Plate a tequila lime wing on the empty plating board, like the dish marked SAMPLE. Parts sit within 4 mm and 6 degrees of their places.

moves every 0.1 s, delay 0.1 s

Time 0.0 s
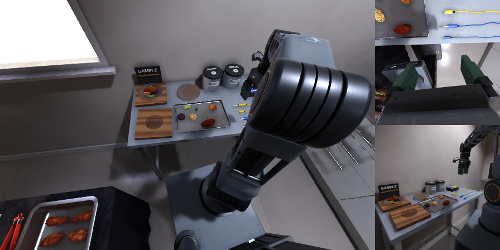C556 R568603359500600500596500529094e535535284

hold
B495500500
B482500500
B467500500
B458500500
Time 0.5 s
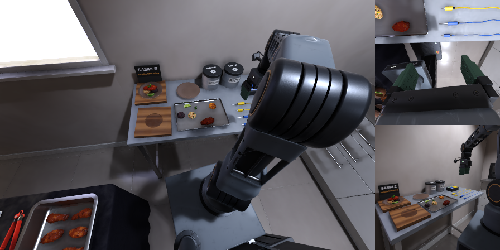C556 R568603359500600500596500529094e535535283

B460500500
B471500500
B487500500
hold
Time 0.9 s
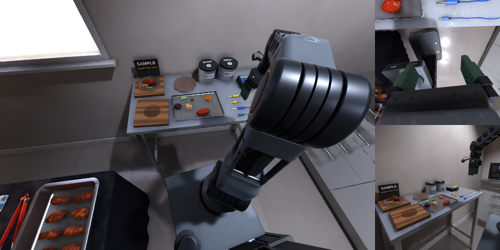C556 R568603360500600500596500529094e535535284

hold
hold
hold
hold
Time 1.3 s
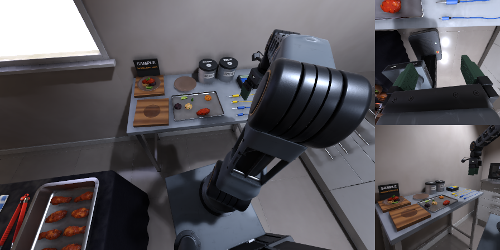C556 R568603359500600500596500529094e535535284

R496501505501501501460
R491503510502502503460
R483506519504503507460
R476509528506505510500
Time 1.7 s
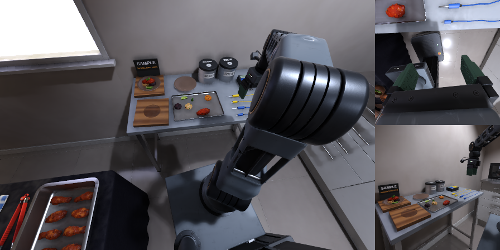C556 R564604364495600504596504526088e536535286

R470512535507508514460
R466515539508510517460
R465517540508512518460
R465519540508515519460
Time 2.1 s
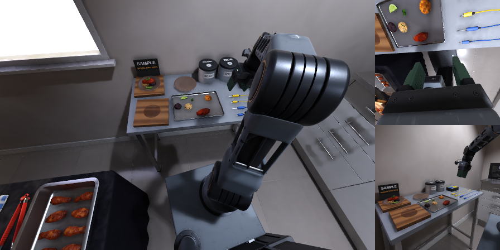C556 R550611380473595516596525513052e538537296

R466521539507517520468
R467522539505519521500
R469523538503521520500
R469524537502521519500
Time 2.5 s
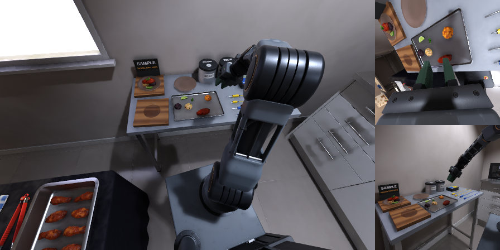C556 R535620397453582533585552490020e539542307

R470525537500521518500
R471527536498521517500
R471529535497520514500
R472530533497518512500
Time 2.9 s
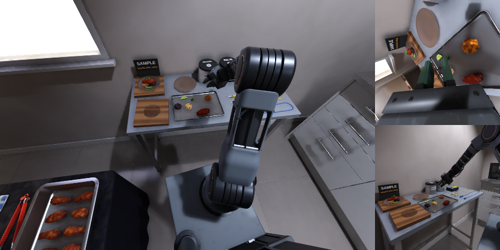C556 R522632413447571547562570465020e538550321

R475528529497515509500
R479524524497511507500
R485517516499506504500
R491511510500503502500
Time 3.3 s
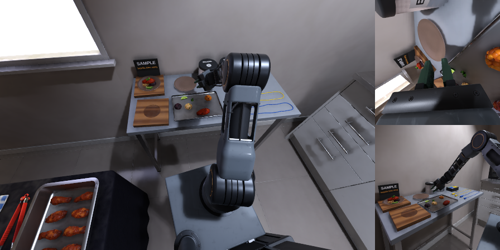C556 R513642423448567552548574453020e535556329

R496505505
hold
hold
hold
hold
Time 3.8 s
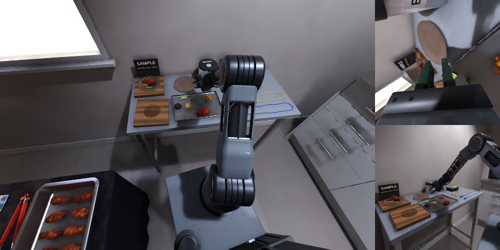C556 R511644425448567553547575452020e534559332

R500503501
R499506502
R498512504
R497516505
R496517506
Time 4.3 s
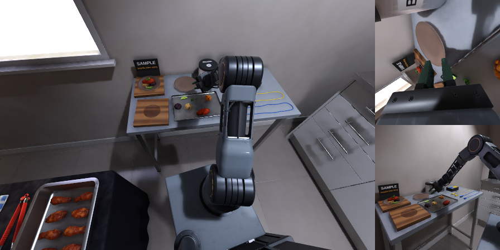C556 R511648426448567553547574452020e534562335

R495516506
R495513506
R496510505
R496507505
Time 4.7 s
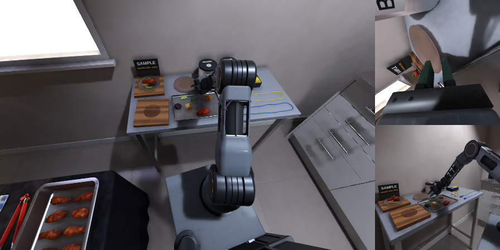C556 R509654429448567553547574452020e533567338

R495505505
R495503505499500500500
R495502505
R497502503
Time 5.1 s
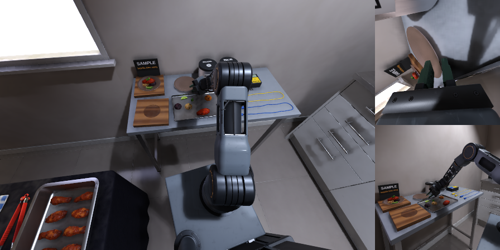C556 R507656431448567553547574452020e532569340

R498501502
hold
hold
hold
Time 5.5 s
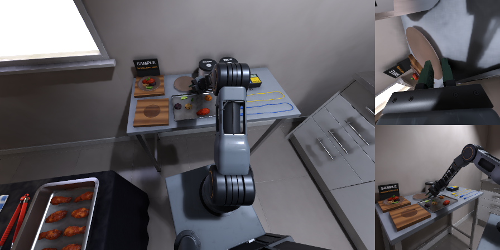C556 R506657432448567553547574452020e532570340

R500500500500500500493
hold
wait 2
R500500500500500500495
hold
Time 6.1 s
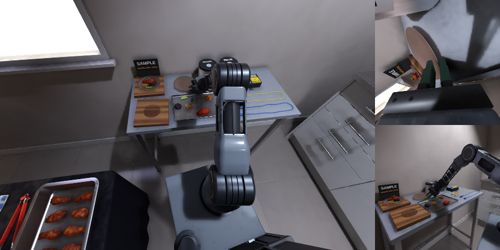C556 R506657432448567553547574452009e532570340

R500500500500500500497
hold
hold
R500500500500500500497
R500498500
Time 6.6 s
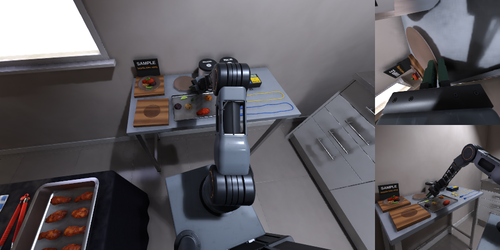C556 R506657432448567553546574452008e532570340

R500494500501499501500
R499487500504499503500
R497479499507499507500
R495471497510498510500
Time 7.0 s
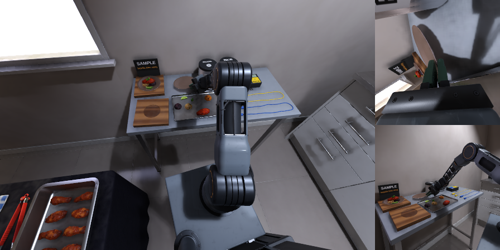C556 R505652432445562555544578456006e532568339

R493465494512497513500
R489465487512497513497
R484468480510497510500
R478475472507496507500
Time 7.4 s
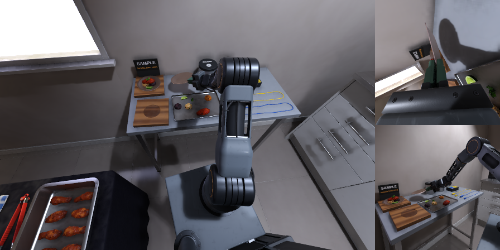C556 R500636426432539562529592474003e533560332

R472483464503495504500
R468491459501495502500
R465497456501495501500
R465501455500494501500
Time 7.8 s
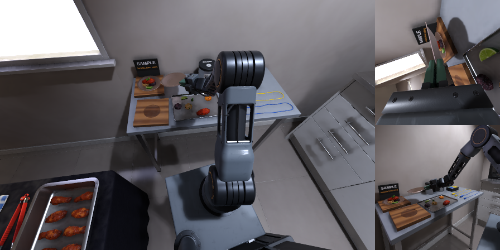C556 R487631409427534559526594479003e528551323

R465503454500493500500
R465505454500493500500
R465507455500494501500
R468508458500495501500
